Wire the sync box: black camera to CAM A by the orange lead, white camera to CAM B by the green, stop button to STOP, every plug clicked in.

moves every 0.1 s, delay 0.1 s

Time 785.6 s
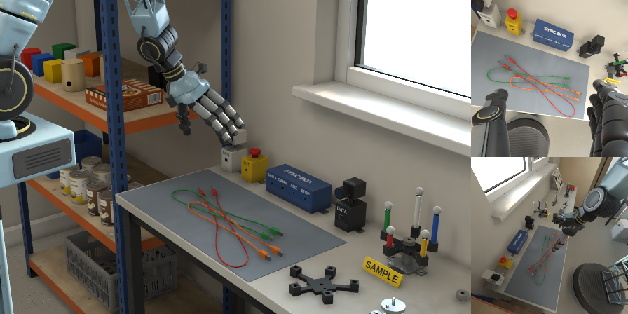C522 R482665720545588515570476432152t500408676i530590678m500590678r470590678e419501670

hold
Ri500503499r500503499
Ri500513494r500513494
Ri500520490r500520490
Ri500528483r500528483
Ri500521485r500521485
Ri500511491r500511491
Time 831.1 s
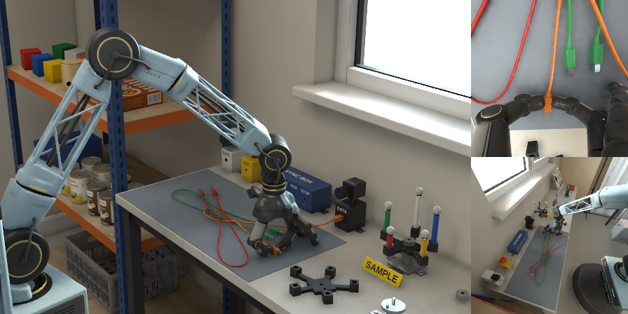C522 R526735678505600503582494557008t500481657i530611668m500512660r470610668e429600662

R498493498i500492505r500492505
R497488497i500492505r500492504
R495489496i500494503r500492504
R493495495r500493504
R494504495
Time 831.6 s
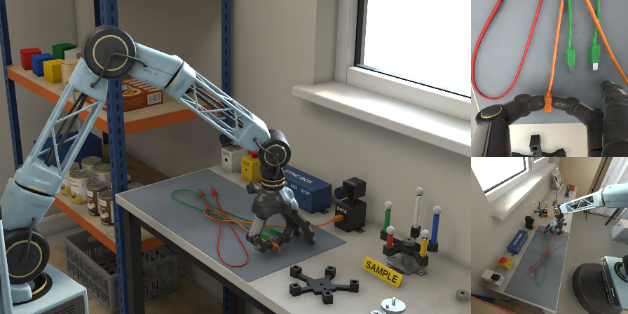C522 R525731677504600503582495557008t500481657i530601674m500512660r470599673e427599661

R496510497i500497501
R498511499
R499508500i500496502
R499508500
hold
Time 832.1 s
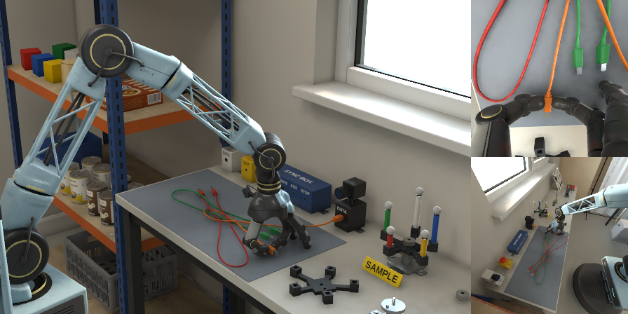C522 R523734676506600503582493557008t500481657i530599674m500512660r470597675e426598660

hold
R500505500
hold
R500500500500500500500
hold
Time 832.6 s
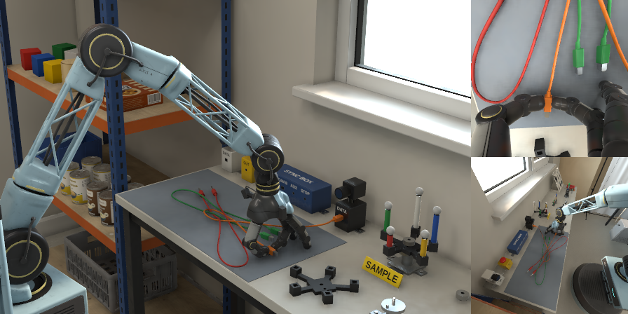C522 R523734676507600504582492557008t500481657i530599675m500512660r470597675e425598660

hold
hold
hold
hold
hold
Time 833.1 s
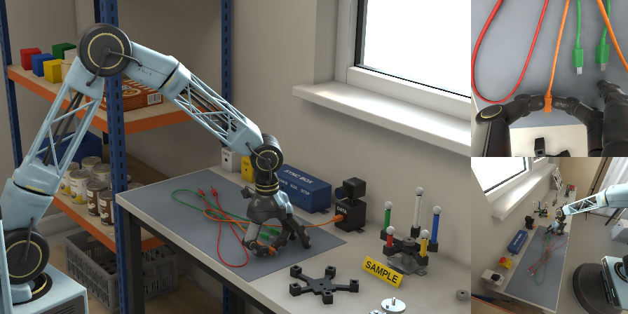C522 R523734676508600505582491557008t500481657i530596676m500512660r470596676e425597659

hold
R500500500500500500500
hold
hold
hold
Rt500504498i500499500m500494497
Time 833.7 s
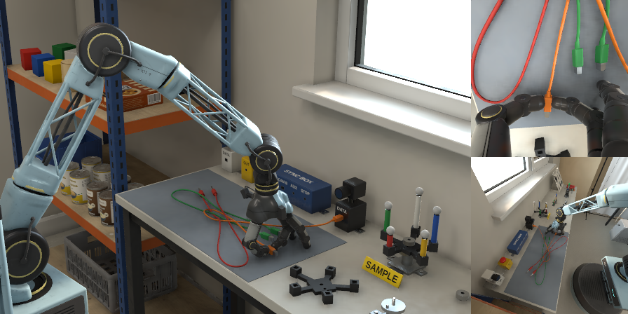C522 R523734676508600505582490557008t500481657i530596676m500512660r470595676e425597659

R500503500499500502500t500501499m500498499
R500505500498500504500t500499500i500501500m500501500
R500505500498500504500i500500501
Rt500499500i500499501r500499500
Rt500499500m500501500
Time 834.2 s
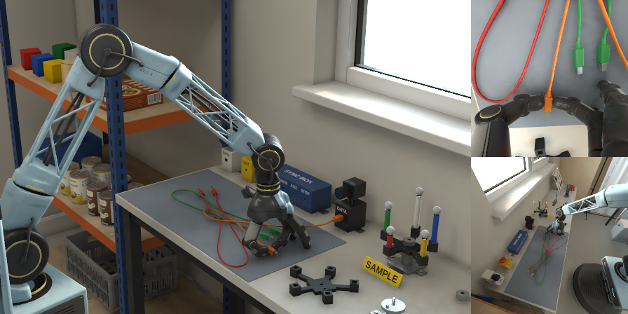C522 R523734676506600504582492557011t500479658i530597676m500514661r470597675e426598660

Rt500496500i500499500m500503500
Rt500492501i500505497m500509499r500505497
Rt500494500i500516490r500515492
Rt500498500i500518489m500505500r500518490
Rt500501500i500520487r500525482
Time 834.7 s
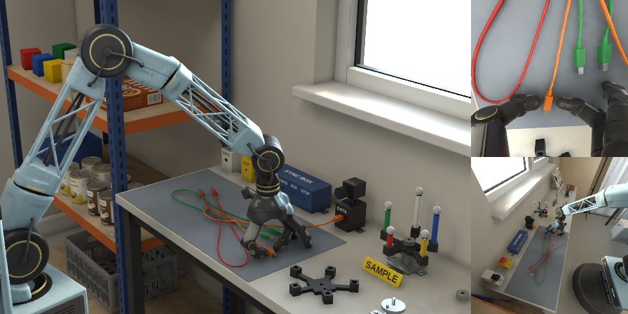C522 R523735676506600504582493557025t500473658i530606670m500521660r470606670e426598660

Rt500502500i500515489r500520483
Rt500502500r500510491
R500499500r500502499
R500496500r500498502
R499492500r500498502
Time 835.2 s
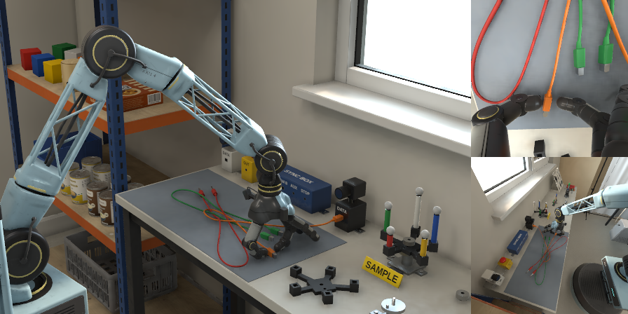C522 R523735676504600503582495557024t500475658i530624658m500522660r470626655e427599661

R499489500501500498500
R499487498504500494500
R498488496507500490500
R498490495508500489500
R498493497506500491500
